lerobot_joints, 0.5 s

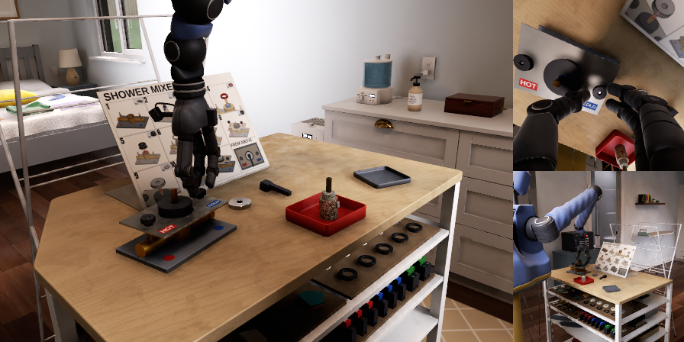R joints 116 2 -137 92 -45 25 -108, 780 43 104, 1 -3 -100, 27 -96 3, 27, tips 0 -25 176, 15 23 178, -15 24 178. Torso joints 742. Camera 233 694 420, 50 -80 -33, -85 -52 -4
{"j1.pos": 115.6, "j2.pos": 2.2, "j3.pos": -137.5, "j4.pos": 91.7, "j5.pos": -45.1, "j6.pos": 24.6, "j7.pos": -107.6, "grip.pos": 17, "thumb_x.pos": 0.0, "thumb_y.pos": -25.5, "thumb_z.pos": 176.4, "index_x.pos": 15.2, "index_y.pos": 23.5, "index_z.pos": 177.9, "middle_x.pos": -15.2, "middle_y.pos": 23.8, "middle_z.pos": 177.8, "t1.pos": 742.4}

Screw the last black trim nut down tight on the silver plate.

{"j1.pos": 116.8, "j2.pos": 1.2, "j3.pos": -141.1, "j4.pos": 93.2, "j5.pos": -39.2, "j6.pos": 23.7, "j7.pos": -148.4, "grip.pos": 18, "thumb_x.pos": 0.0, "thumb_y.pos": -25.5, "thumb_z.pos": 176.3, "index_x.pos": 15.2, "index_y.pos": 23.6, "index_z.pos": 177.8, "middle_x.pos": -15.2, "middle_y.pos": 23.8, "middle_z.pos": 177.7, "t1.pos": 742.2}
